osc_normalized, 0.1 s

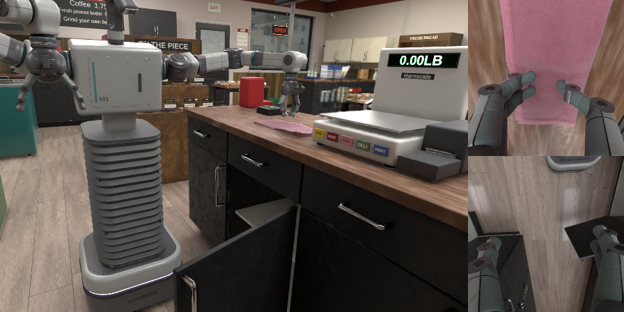R 489 -251 1059, 0 0 -100, 0 100 0, 126, tips 0 -75 146, 12 74 147, -12 74 147. L 391 681 971, 0 0 -100, 3 -100 0, 28, tips 0 23 145, 12 -22 147, -12 -22 147. Camera 1464 -238 1185, -82 49 -30, 50 86 3

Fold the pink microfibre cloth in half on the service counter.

[0.000, 0.000, 0.000, 0.000, 0.000, 0.000, -1.00, 0.000, 0.000, 0.000, 0.000, 0.000, 0.000, 0.000, 0.000, 0.000, -0.125, 0.055, 0.003, 0.000, 0.000, 0.000, 0.56, 0.000, 0.000, 0.000, 0.000, 0.000, 0.000, 0.000, 0.000, 0.000]
